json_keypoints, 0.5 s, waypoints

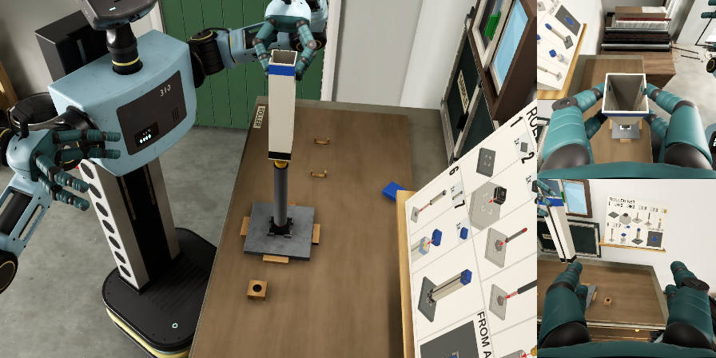R 352 -298 445, 85 49 -19, 51 -85 12, 112, tips 19 -66 131, 19 66 131, -19 66 131, -19 -66 131. L 454 57 486, 38 -67 -63, -87 -50 0, 39, tips 18 26 130, 19 -29 131, -19 -28 131, -19 26 130. Base. Camera 919 -571 993, -44 55 -71, 79 62 -1
{"right": {"points": [249.5, -356.7, 467.7, 318.2, -242.5, 436.8, 385.5, -354.5, 452.7], "thumb": [18.6, -65.9, 131.2], "index": [18.6, 65.7, 131.2], "middle": [-18.6, 65.7, 131.2], "ring": [-18.6, -65.7, 131.2]}, "left": {"points": [408.3, 137.3, 562.0, 428.9, 41.9, 486.3, 479.8, 71.1, 486.0], "thumb": [18.3, 26.2, 129.9], "index": [18.6, -28.6, 130.7], "middle": [-18.6, -28.5, 131.0], "ring": [-18.6, 26.4, 130.5]}, "base": [0.0, 0.0, 0.000]}

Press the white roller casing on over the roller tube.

{"right": {"points": [248.9, -356.1, 468.0, 317.6, -241.8, 437.1, 384.9, -353.9, 453.0]}, "left": {"points": [407.2, 138.7, 538.1, 433.5, 46.3, 462.9, 471.9, 68.2, 462.4], "thumb": [18.4, -5.9, 115.9], "index": [18.6, 21.3, 99.8], "middle": [-18.6, 21.0, 100.2], "ring": [-18.6, -21.2, 100.8]}, "base": [0.3, -0.4, 0.000]}
